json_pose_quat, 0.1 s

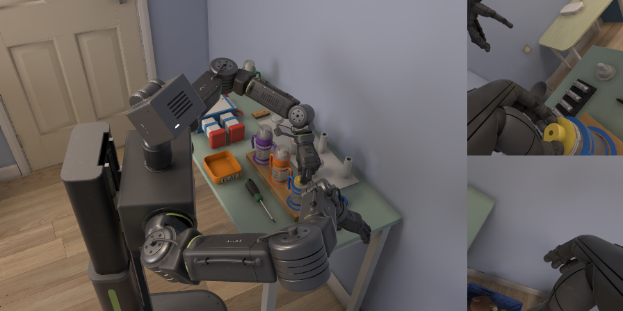R 520 -85 203, 0 0 -100, 100 0 0, 80, tips 13 -7 104, 18 86 105, 3 86 105, -11 86 102, -24 85 87. L 473 197 145, 0 0 -100, -14 99 0, 17, tips 13 -21 105, 20 -51 106, 6 -51 106, -8 -36 47, -18 -35 43. Base. Camera 150 -780 1147, 8 74 -67, 100 -10 0
{"right": {"position": [0.520, -0.085, 0.203], "rotation": [0.001, 0.708, 0.706, 0.001], "gripper": 0.080, "thumb": [0.013, -0.007, 0.104], "index": [0.018, 0.086, 0.105], "middle": [0.003, 0.086, 0.105], "ring": [-0.011, 0.086, 0.102], "little": [-0.024, 0.085, 0.087]}, "left": {"position": [0.473, 0.197, 0.145], "rotation": [0.002, -0.068, 0.998, -0.002], "gripper": 0.017, "thumb": [0.013, -0.021, 0.105], "index": [0.020, -0.051, 0.106], "middle": [0.006, -0.051, 0.106], "ring": [-0.008, -0.036, 0.047], "little": [-0.018, -0.035, 0.043]}, "base": [0.000, 0.000, 0.000]}

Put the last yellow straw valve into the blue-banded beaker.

{"right": {"gripper": 0.081, "thumb": [0.013, -0.008, 0.104], "little": [-0.024, 0.085, 0.088]}, "left": {"position": [0.473, 0.196, 0.143], "gripper": 0.003, "thumb": [0.013, -0.023, 0.104], "index": [0.020, -0.050, 0.106], "ring": [-0.008, -0.037, 0.047], "little": [-0.018, -0.036, 0.042]}}
